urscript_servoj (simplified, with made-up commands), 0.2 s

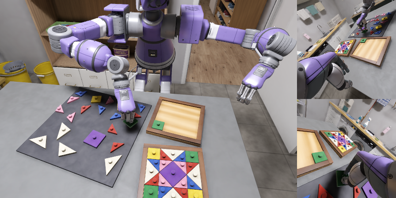R joints 127 38 -101 112 59 -62 64, 541 -44 63, 0 0 -100, 93 36 0, 2, tips 15 33 124, 16 57 126, 7 43 69, -10 41 61. L joints 31 82 20 102 104 -79 -29, 445 404 149, 0 0 -100, -76 65 0, 25, tips 15 -27 124, 21 -67 125, 4 -67 125, -12 -67 122. Torso joints 362. Base. Camera 1040 86 638, -74 -8 -67, -11 99 1
right: servoj([2.2245, 0.6582, -1.7542, 1.9598, 1.0279, -1.0848, 1.1120])
right: rq_move(249)
right: set_thumb([0.015, 0.033, 0.124])
right: set_index([0.016, 0.057, 0.126])
right: set_middle([0.007, 0.043, 0.069])
right: set_ring([-0.010, 0.041, 0.061])
left: servoj([0.5490, 1.4325, 0.3465, 1.7879, 1.8196, -1.3718, -0.4995])
left: rq_move(188)
left: set_thumb([0.015, -0.027, 0.124])
left: set_index([0.021, -0.067, 0.125])
left: set_middle([0.004, -0.067, 0.125])
left: set_ring([-0.012, -0.067, 0.122])
set_torso([0.362])
set_base([0.000, 0.000, 0.0000])

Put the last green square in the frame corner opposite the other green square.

right: servoj([2.2064, 0.5718, -1.7379, 1.9684, 1.0139, -1.1058, 1.1419])
right: rq_move(254)
right: set_thumb([0.016, 0.041, 0.123])
right: set_index([0.017, 0.049, 0.124])
right: set_middle([0.007, 0.043, 0.066])
right: set_ring([-0.010, 0.041, 0.060])
left: servoj([0.5427, 1.4252, 0.3410, 1.7880, 1.8125, -1.3662, -0.5038])
left: rq_move(190)
left: set_middle([0.004, -0.066, 0.125])
set_torso([0.367])
